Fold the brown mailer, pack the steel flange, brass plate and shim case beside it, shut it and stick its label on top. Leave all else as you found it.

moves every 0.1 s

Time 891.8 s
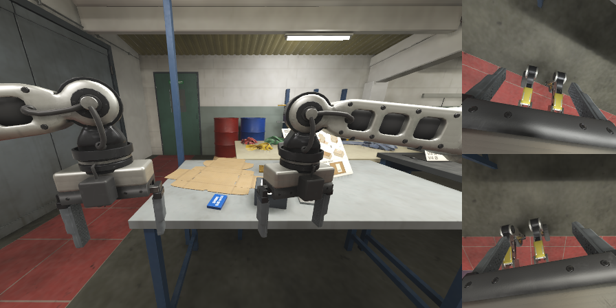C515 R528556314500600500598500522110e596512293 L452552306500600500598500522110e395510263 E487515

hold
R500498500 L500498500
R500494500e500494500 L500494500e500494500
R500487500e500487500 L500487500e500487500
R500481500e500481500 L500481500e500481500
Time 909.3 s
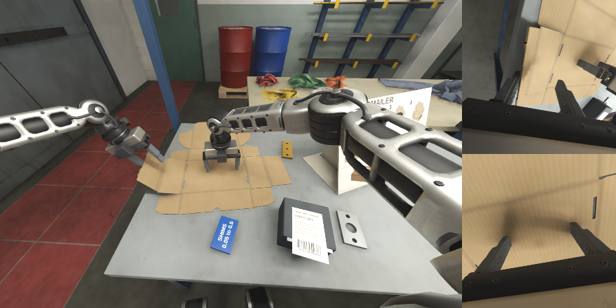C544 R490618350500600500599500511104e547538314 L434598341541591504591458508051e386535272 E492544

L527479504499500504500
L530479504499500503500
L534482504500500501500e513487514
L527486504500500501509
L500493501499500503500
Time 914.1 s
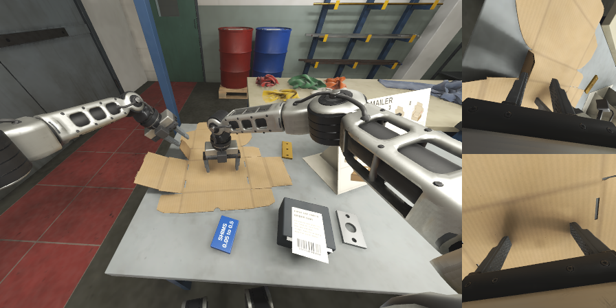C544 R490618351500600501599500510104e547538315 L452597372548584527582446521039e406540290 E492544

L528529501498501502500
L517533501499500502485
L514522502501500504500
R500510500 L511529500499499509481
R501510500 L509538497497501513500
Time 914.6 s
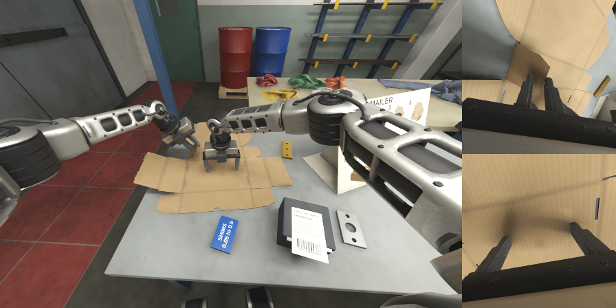C544 R489618351500600501599500510104e546538315 L463606372541588525587454519020e415543293 E492544

L502541495495502514500
R501510500 L493529497497500510500
hold
R501510500 L500497499499502503500
L499485499498505504500
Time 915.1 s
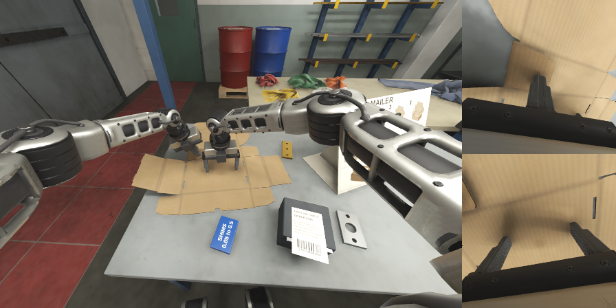C544 R489618350500600500599500511104e546538314 L464615370528594520593469518000e422544295 E492544

L499474499499506505500
L498470497500506505500
L492473484500504505500
L487478468500501505510e462471487
L483485458500500504506e456472479
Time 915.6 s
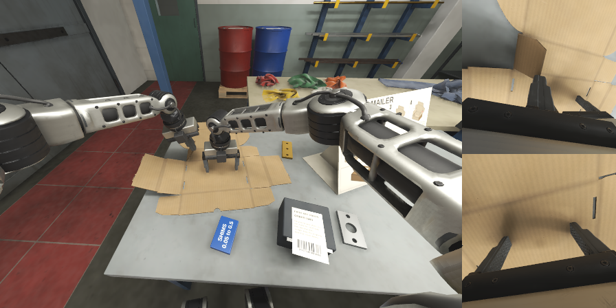C544 R489618350500600500599500511104e546538314 L461601362520596518597478510000e413532293 E492544

L482490454500500503517e459477477
L481495453500500503500
L481499453500500504526
L481503453500500504500
L480506453500500503514
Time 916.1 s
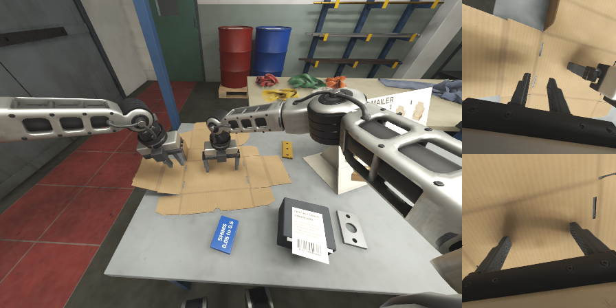C544 R489618350500600500599500511104e546538314 L451598337514597520598484510030e393523280 E492544

L480510454500500503500
L480516455500500504506
L482524461500500504500e482505479
L485531468500500504500e488508486
L491523481
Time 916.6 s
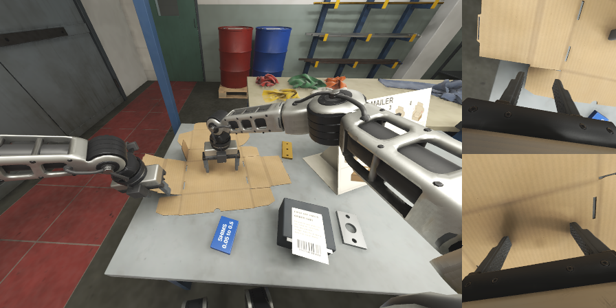C544 R490618350500600500599500511104e546538314 L441608315507597521599490509050e382525268 E492544

L496510493500500501500
hold
hold
L503513500
L506524499499499500500
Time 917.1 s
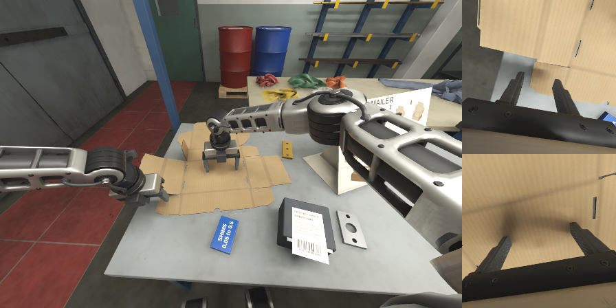C544 R489618350500600500599500511104e546538314 L441612313507597522599491509050e382527267 E492544

L506522499
L505512501
L507505502
L511502502500500498500
L512496502501500491500
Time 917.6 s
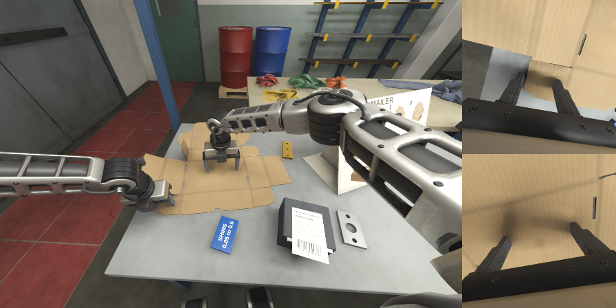C544 R490618350500600500599500510104e547538314 L444617313506598521599492511051e385530271 E492544

L506489501502500486500
L505485502502500485500
L506486502502501486500
L506488502502501487500
L506488503501500488500
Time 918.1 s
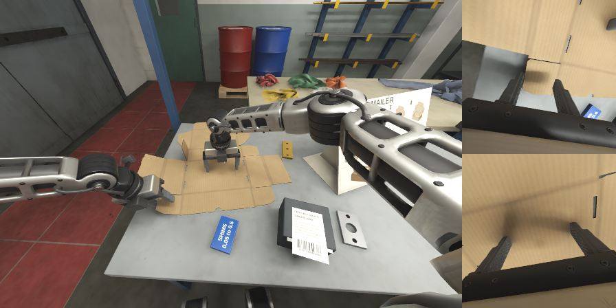C544 R490618351500600500599500511104e547538314 L445612312526594524595471510051e378530261 E492544

L507489503501499488500
L508489504501498488500
L509489504500497488500
L511489504500497488500
L514488505500496488500
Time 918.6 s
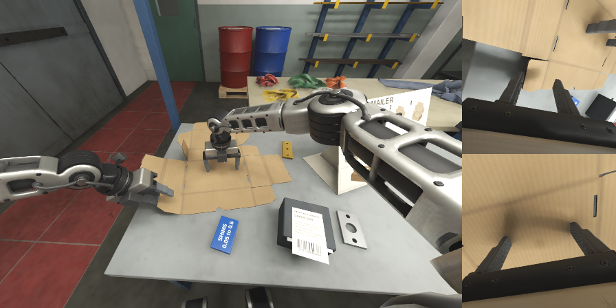C544 R490618351500600501599500511104e547538314 L447606313542588525588454515051e375530255 E492544

L520488506499495489500e501499502
L525491506498495492500e506498512
L529495507499496495489e510497520
L531502506500498498500
L531511506500499501484
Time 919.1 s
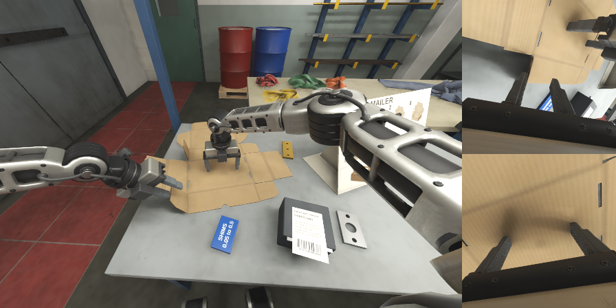C544 R490618352500600501599500510103e547538315 L458599315547584526582447522040e378528261 E492544

L527521504
L521532503499500501485
L511544500497500506500
L506540499497500511491
R500510497 L497546494494500517500
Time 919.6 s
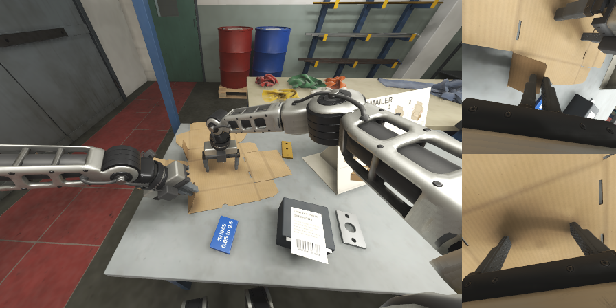C544 R489618351500600502599500511104e545538315 L471604317545585527584450519011e385530273 E492544

L491552491493501519500
R499502503500500500500 L498501502500500499500
R500502506501500500500
hold
R502502500 L502500500
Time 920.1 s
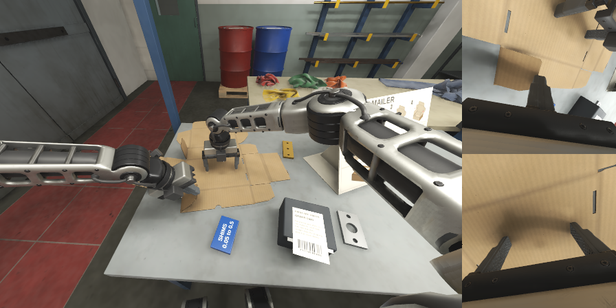C544 R489618351500600502599500511104e546537314 L472605317542587526586453518000e388531275 E492544

hold
L501500501
L500500500499500501500
R501504500 L498498499498502506500
R501502500 L495496498497504511500
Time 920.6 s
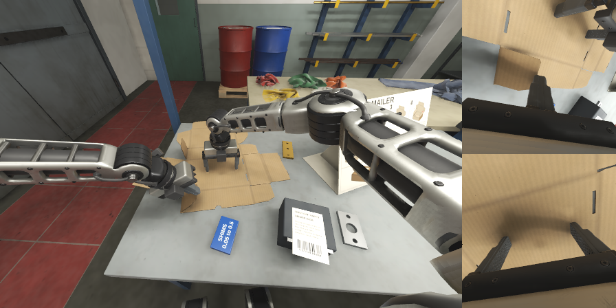C544 R489618351500600502599500511104e546537314 L472604317539589524588456517000e389530276 E492544

R501492500 L494495497496505513500e515481513
R501480500 L495496497496505513500e514483512
R500471500 L497497498e509491507
R504470500500500500492 L499498503499501503500
R519472501 L499496519497500504500
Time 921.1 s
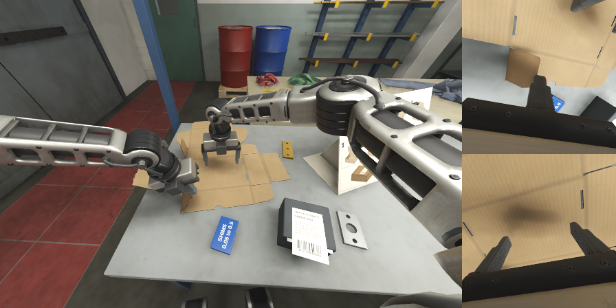C544 R490608351500600502599500511097e549531314 L470602316525595518595472513000e394524280 E492544

R536476501499500501491 L501496535495501507500
R546481503 L503502542494501509500
R548486503499499501492 L504510541494501509540
R549491503499499501500 L504516540494501509540
R550496504499499501492 L505520539494501509540
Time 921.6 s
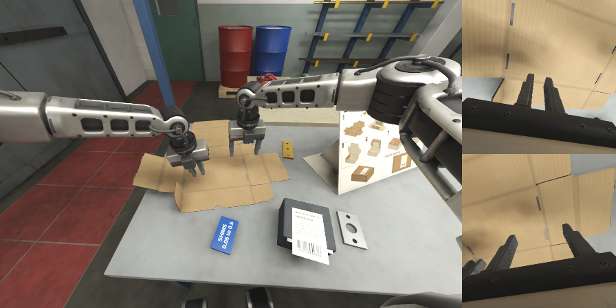C544 R513598352498600501599502511080e572525312 L471605336511599507598488514034e411526291 E492544

R551502505499500501500 L506522538495501509540
R550507505499500501500e535501486 L505523534495501508540
R548513505e529503487 L503523520497500505531
R545519505499499501500 L501520507500500502500
R538529504 L498514501
